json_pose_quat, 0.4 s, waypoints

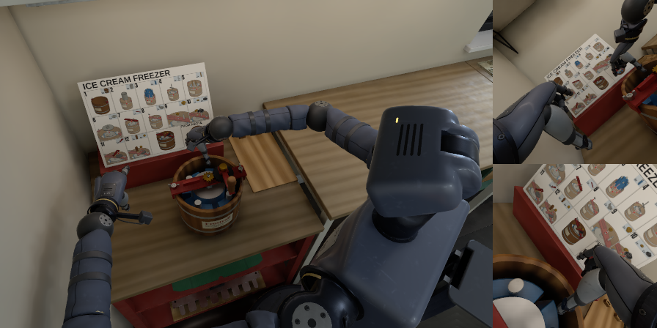R 673 -93 184, 1 1 -100, 100 -9 1, 69, tips 15 -11 123, 15 104 124, 6 44 74, -10 40 66, -21 39 60. L 651 196 297, 36 -35 -87, -62 61 -50, 69, tips 15 10 123, 15 -104 124, 6 -44 74, -9 -40 66, -21 -39 60. Base. Camera 101 396 1063, 36 -51 -78, -76 -64 6
{"right": {"position": [0.673, -0.093, 0.184], "rotation": [0.001, -0.737, -0.676, -0.008], "gripper": 0.069, "thumb": [0.015, -0.011, 0.123], "index": [0.015, 0.104, 0.124], "middle": [0.006, 0.044, 0.074], "ring": [-0.010, 0.040, 0.066], "little": [-0.021, 0.039, 0.060]}, "left": {"position": [0.651, 0.196, 0.297], "rotation": [0.099, -0.376, 0.890, -0.237], "gripper": 0.069, "thumb": [0.015, 0.010, 0.123], "index": [0.015, -0.104, 0.124], "middle": [0.006, -0.044, 0.074], "ring": [-0.009, -0.040, 0.066], "little": [-0.021, -0.039, 0.060]}, "base": [0.000, 0.000, 0.000]}

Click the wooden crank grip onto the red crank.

{"right": {"position": [0.672, -0.093, 0.158], "rotation": [0.000, -0.737, -0.676, -0.009], "ring": [-0.010, 0.041, 0.065]}, "left": {"position": [0.651, 0.197, 0.297], "index": [0.015, -0.103, 0.125], "middle": [0.006, -0.043, 0.075], "ring": [-0.010, -0.040, 0.066]}}
